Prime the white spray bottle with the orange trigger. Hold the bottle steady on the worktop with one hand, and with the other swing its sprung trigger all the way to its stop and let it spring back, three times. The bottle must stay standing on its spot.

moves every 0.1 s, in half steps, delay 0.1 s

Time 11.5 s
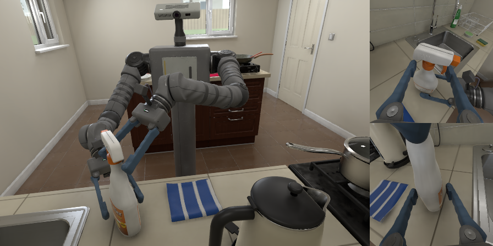C525 R453613362549548427417500444095e404603489 L453575363444552435424500565084e548567459

R468470545 L550454561502500499500
R450454572503500503500 L554450563505500497500
R437444591 L554450563505500497540
R430438602506498502500 L553448565
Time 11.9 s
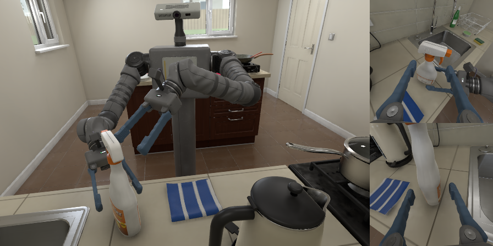C525 R449609368548549427417499445098e399605492 L461568373445553435424500565084e561565459

R432440602506498502526 L552452561503502497500
R436442597506498502500e416488553 L548458556
R446452583e432488547 L538464545
R459462564504498501500e449488536 L528474534502500499500
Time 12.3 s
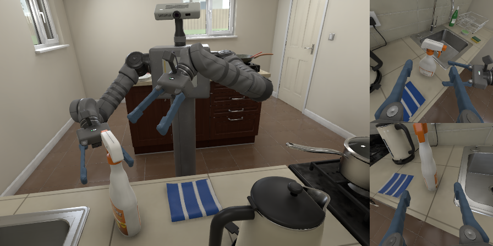C525 R437599385547551428417500445124e383604502 L470560383446555436424500565118e572561461

R473476541e467490523 L517484521
R486488521
hold
L500498500
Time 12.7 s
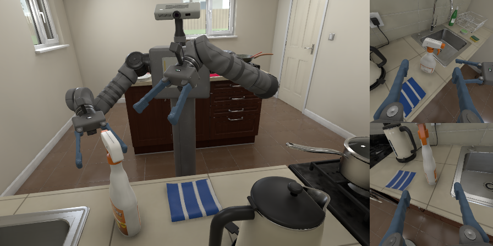C525 R432594394547553429417500444124e376602507 L474556388446555437424500565124e576559461

hold
R500500500
L500500500
hold
